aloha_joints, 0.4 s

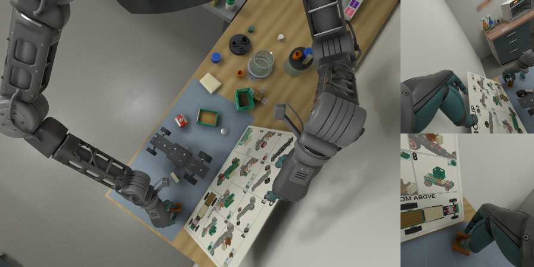R joints 44 46 -83 82 23 -26 84, 568 -212 33, 4 34 -94, 99 -12 0, 9, tips 15 30 125, 15 63 126, 6 44 74, -10 40 66. L joints 44 17 -30 111 39 -99 12, 537 67 406, 0 0 -100, -82 57 0, 35, tips 15 -12 124, 15 -81 125, 7 -44 74, -10 -40 66. Torso joints 581. Base. Camera 492 -100 1040, -16 5 -99, 28 96 1
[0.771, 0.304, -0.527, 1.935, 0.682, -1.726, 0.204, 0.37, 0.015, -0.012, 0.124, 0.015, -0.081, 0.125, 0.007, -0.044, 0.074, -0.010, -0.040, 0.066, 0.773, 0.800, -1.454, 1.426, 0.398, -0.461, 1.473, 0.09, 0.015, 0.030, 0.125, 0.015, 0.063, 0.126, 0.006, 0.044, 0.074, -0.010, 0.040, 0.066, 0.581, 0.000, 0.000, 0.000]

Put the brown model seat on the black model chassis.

[0.771, 0.304, -0.527, 1.935, 0.682, -1.726, 0.204, 0.37, 0.015, -0.012, 0.124, 0.015, -0.081, 0.125, 0.007, -0.044, 0.073, -0.010, -0.040, 0.066, 0.773, 0.800, -1.454, 1.426, 0.398, -0.461, 1.474, 0.00, 0.015, 0.035, 0.124, 0.016, 0.057, 0.126, 0.006, 0.044, 0.074, -0.010, 0.040, 0.066, 0.581, 0.000, 0.000, 0.000]
